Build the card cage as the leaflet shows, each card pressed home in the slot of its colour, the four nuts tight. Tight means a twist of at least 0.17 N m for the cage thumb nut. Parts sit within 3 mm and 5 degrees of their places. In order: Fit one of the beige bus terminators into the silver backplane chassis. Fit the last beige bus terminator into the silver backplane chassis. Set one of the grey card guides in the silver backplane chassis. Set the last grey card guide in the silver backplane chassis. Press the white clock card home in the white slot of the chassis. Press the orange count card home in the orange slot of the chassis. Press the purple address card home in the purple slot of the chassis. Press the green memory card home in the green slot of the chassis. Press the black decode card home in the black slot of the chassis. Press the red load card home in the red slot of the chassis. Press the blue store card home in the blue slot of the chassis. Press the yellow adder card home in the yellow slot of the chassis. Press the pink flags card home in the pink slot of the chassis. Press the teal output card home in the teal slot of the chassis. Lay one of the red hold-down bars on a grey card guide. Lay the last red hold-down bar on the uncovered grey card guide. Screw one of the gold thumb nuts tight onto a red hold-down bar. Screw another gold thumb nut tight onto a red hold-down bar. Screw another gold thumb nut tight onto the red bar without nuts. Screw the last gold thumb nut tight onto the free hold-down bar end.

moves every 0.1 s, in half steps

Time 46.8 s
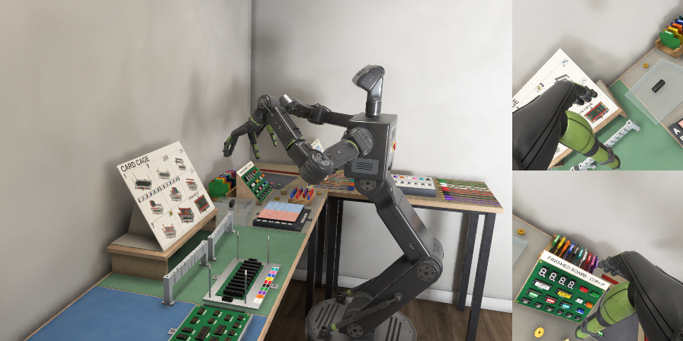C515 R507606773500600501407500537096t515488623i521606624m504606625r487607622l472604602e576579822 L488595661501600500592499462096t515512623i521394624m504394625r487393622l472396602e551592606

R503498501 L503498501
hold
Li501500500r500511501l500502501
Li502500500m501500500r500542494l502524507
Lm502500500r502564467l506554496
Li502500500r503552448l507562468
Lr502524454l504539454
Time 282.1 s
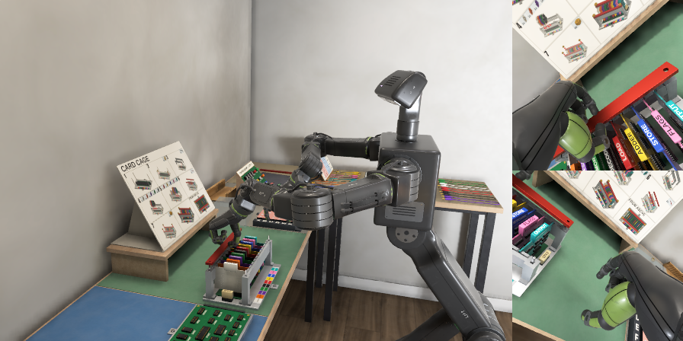C515 R520642619500600500403500526038t515510624i515583625m507544574r490540566l479539559e560591688 L479648568504600499594496467006t519469607i518439608m506456565r491460558l481465560e536587493

L501502502
L501502502
L503500501
L505498502
L504498500
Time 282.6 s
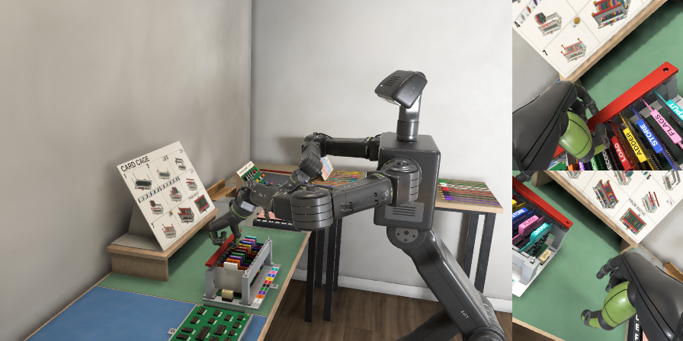C515 R520642619500600500403500526038t515510624i515583625m507544574r490540566l479539559e560591688 L479649568503600499594497467006t519469607i518439608m506456565r491460558l481465560e536587493

L503500501
R503498501
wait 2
Lt501487494i502513493l499500500
Lt500499500i500501500l500499500
Lt500502500i500498500l501500500
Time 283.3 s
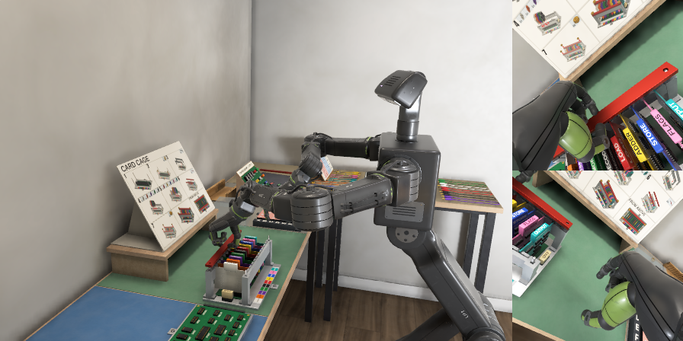C515 R520642619500600500403500526038t515510624i515583625m507544574r490540566l479539559e560591688 L479650568503600499594496467007t519469607i518439608m506456565r491460558l480465560e536587493

Lt500505501i500496500l501500500
Lt499508499i499491499m500500502r500500502l500499500
Lt499506499m500500506r500500504
Lt499502499i499496500m500500506r500501504l499498501
Lm500500506l500499500
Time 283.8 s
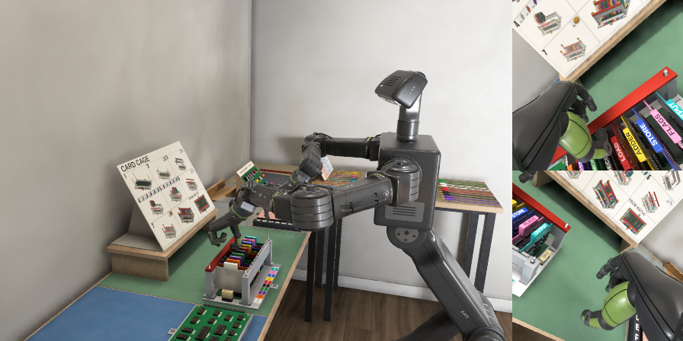C515 R520642619500600500403500526038t515510624i515583625m507544574r490540566l479539559e560591688 L479649568503600499594497467018t518477607i517430608m506457570r491460561l480464560e536587493

L503494501t499499500m500500504r500500502l500499500
L503490501m500500503r500500502l500499500
L503488501
Lr499500502l500499500
Ll500499500
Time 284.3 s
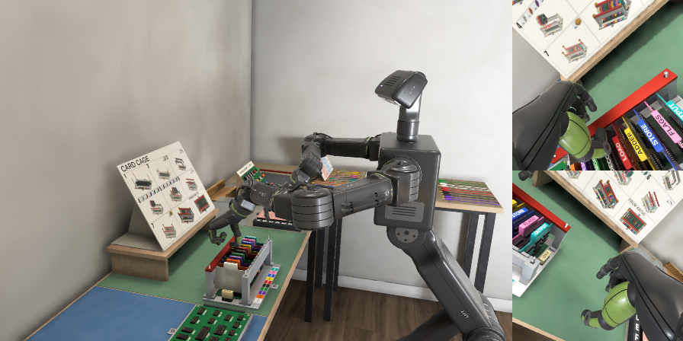C515 R520642619500600500403500526038t515510624i515583625m507544574r490540566l479539559e560591688 L479648568503600499594497467017t517476607i517430608m506457574r491461564l479463560e536587493

hold
Lr500499501
Ri500501500 Lr500499501l500499499
Rt500495501i500507501
Rt500487501i500515500
Rt500481500i500519499
Rt500483498i500515498
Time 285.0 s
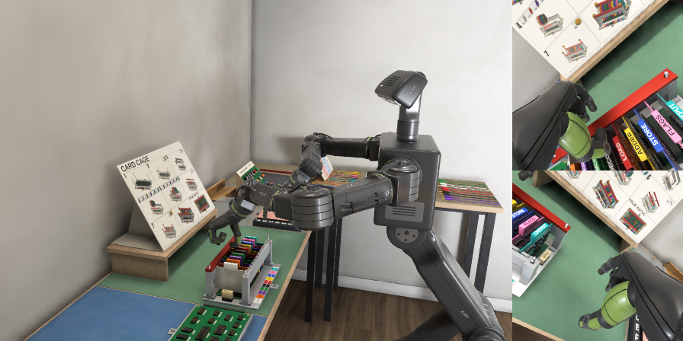C515 R520642619500600500403500526058t515498625i515597626m507544574r490540566l479539559e560591688 L479648568503600499594497467017t517475607i517430608m506457574r490460566l479461560e536587493

hold
hold
hold
hold
Rt500511501i500488501 L503468492498502501500t500501500i500499500
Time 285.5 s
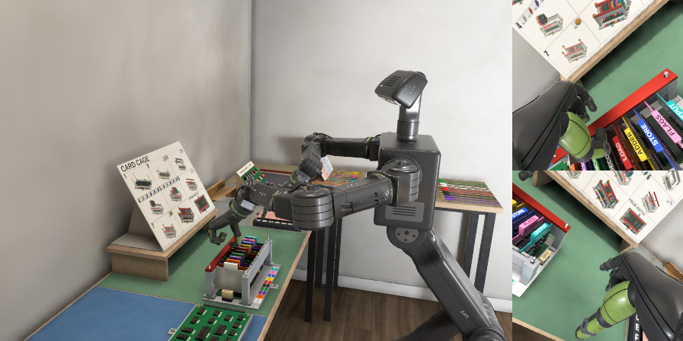C515 R520642619500600500403500526070t515488623i515603624m506544574r490540566l479539559e560591688 L479648568504600499594496467017t517475607i517430608m506457574r490460566l479461560e536587493

L503438476498506501500
Rt500513500i500488499 L504430446500510500500
Rt500510496i500490490 L504438421500514500500
Rt500512490i500488483 L503450424500514500500
Rt501513483i501489484 L502464443500512500500e535486468
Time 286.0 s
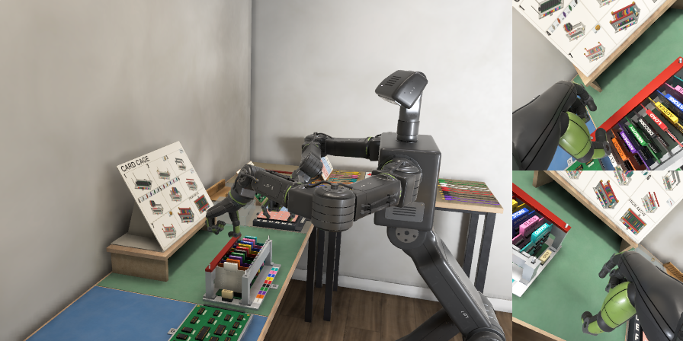C515 R520642619500600500403500526038t515509618i515580613m507544574r490540566l479539559e560591688 L479632551503600499590497457018t517476607i517430608m506457574r490460566l479461560e546582482

Rt501510486i500497493 L501480470
Rt500504492i501497498
Rt500503497i500498499
Rt500501501
Rt501510498i502490497m500500498r500501498l500500498
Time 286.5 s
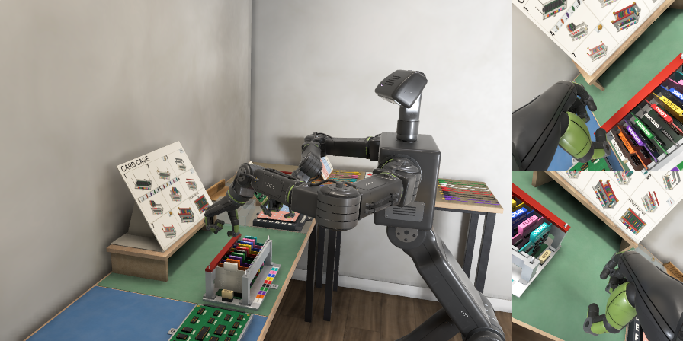C515 R520642620500600500403500526027t516517607i516576608m507544574r490540566l479539559e560591689 L479631549503600498590497456018t517476607i517430608m506457574r490460566l479461560e548581480

Rt500503499i500497499m500500501r500501500l500500501
R504496500t500500499i500501500l500500501
R504496500r500500501l500500501
hold
hold
hold
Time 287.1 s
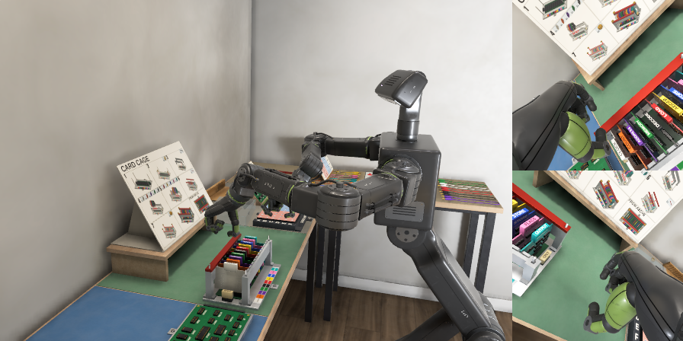C515 R520641619500600500403500526025t516519606i516575607m506544575r490541566l479539560e560591688 L479631549503600498590497456018t517476607i517430608m506457574r490460566l479461560e548581480

B503495493
B507487482
R501500506 B512478469
B517469457
B521461446
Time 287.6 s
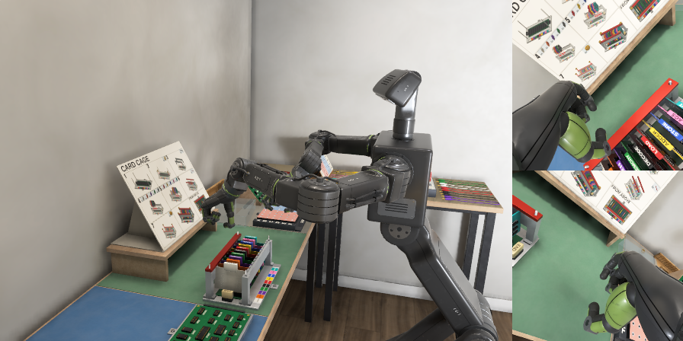C515 R521641637500600500406500534026t516519606i516575607m506544575r490541566l479539560e567591704 L474631571503600499586497448018t517476607i517430608m506457574r490460566l479461560e536581497

B524455438
B526450432
B527447428
B527446425
B527446424
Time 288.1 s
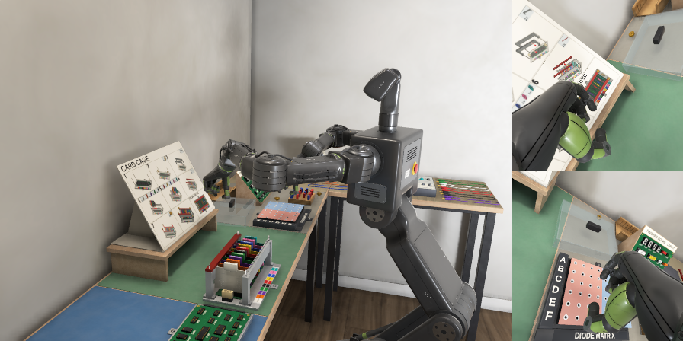C515 R531642693500600500418500557026t516519606i516575607m506544575r490541566l479539560e593591744 L469631641502600498569497428018t517476607i517430608m506457574r490460566l479461560e510581552

B526447427
L504496498 B525451433
B523456440
B520463448
B516471458
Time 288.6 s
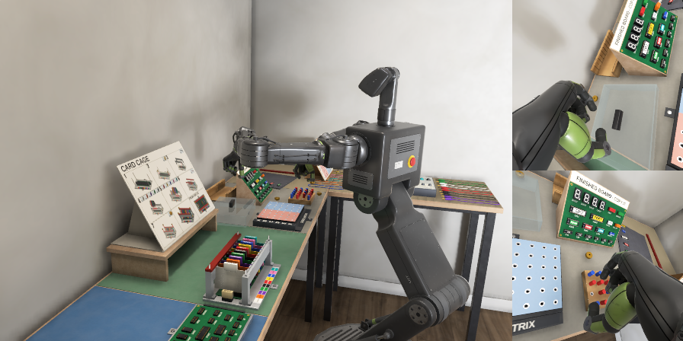C515 R555642741500600500434500575026t516519606i516575607m506544575r490541566l479539560e626591775 L482630706501600497549497413018t517476607i517430608m506457574r490460566l479461560e500581609

B512479470
B507488483
B503496493
B507498491
B516494480
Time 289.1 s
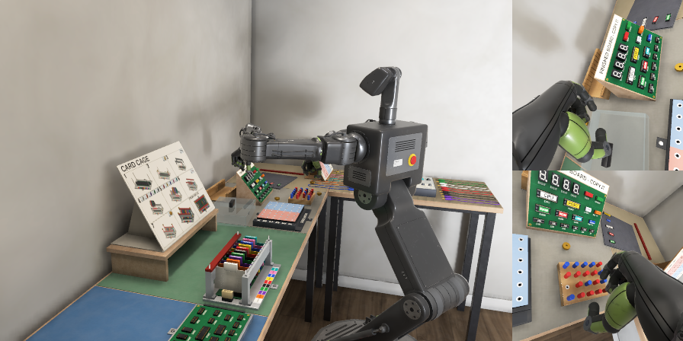C515 R563641752500600500440500580026t516519606i516575607m506544575r490541566l479539560e636591782 L487630722501600497543497410018t517476607i517430608m506457574r490460566l479461560e499581625

B525489467
B534485455
B542481445
B547478437
B550476432
